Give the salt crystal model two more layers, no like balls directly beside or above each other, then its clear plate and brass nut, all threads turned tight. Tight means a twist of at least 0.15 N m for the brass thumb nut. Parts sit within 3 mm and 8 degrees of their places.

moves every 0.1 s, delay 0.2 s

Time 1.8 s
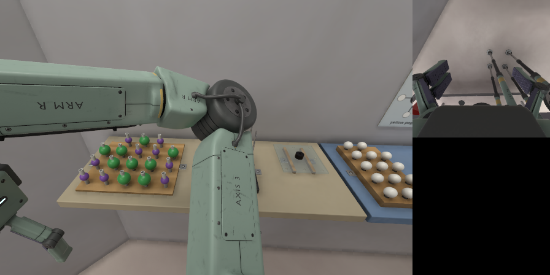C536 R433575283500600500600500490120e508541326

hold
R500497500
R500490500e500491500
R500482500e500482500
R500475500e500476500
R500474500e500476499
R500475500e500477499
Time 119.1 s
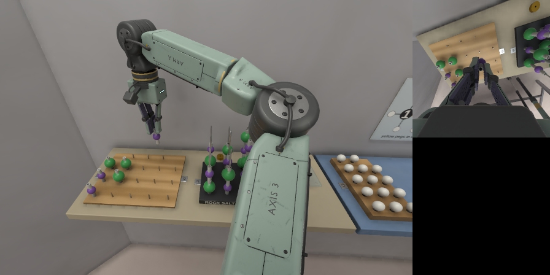C536 R467575371500600501594501465008e536539317

R548477476
R547478476
R548480476
R548483476
R549487475e531499467
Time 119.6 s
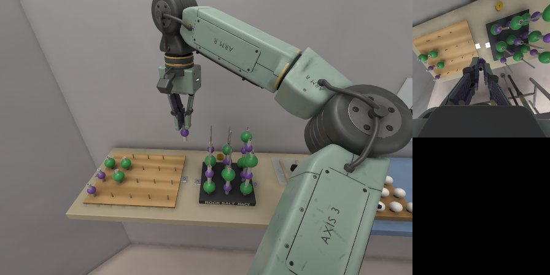C536 R491564358500600501594501465008e555536303

R547491476
R540495480
R533498483
R522500489
R514500493
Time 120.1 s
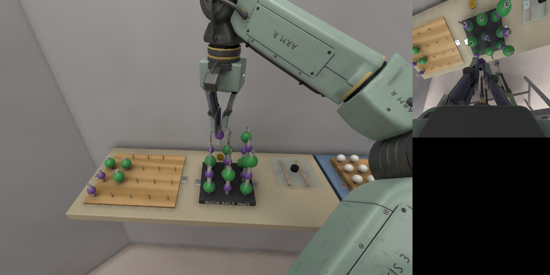C536 R513559347500600501594501465008e569538288

R508500496
R505500498
hold
hold
hold
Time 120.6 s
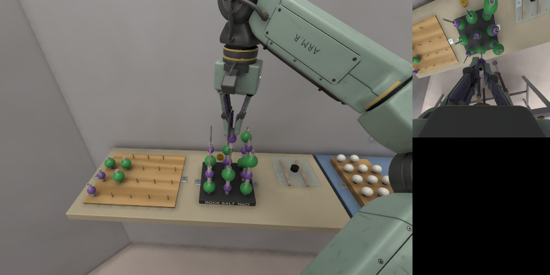C536 R517559345500600501594500465008e572539285

R500506500
R500512500
R501519500
R501523500
R501528499
R501530499e508512497
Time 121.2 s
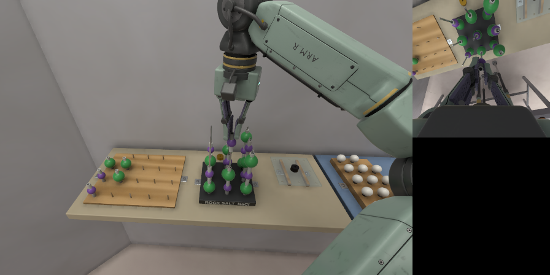C536 R517565345500600500594500465008e574543285

R500525500
R500516500
R500509500
R500505500500500500521
hold
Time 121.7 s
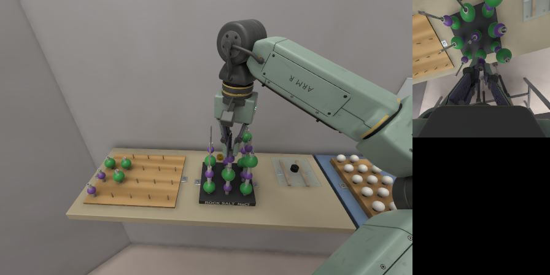C536 R517577345500600500594500465008e577548284

hold
hold
hold
hold
hold
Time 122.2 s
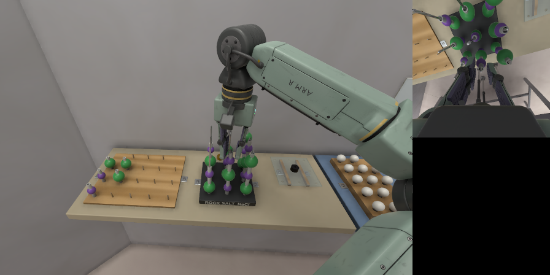C536 R517578345500600500594500465030e577548284

hold
R500494500500500500494
R499488500
R494482501
R486480502
R472484504
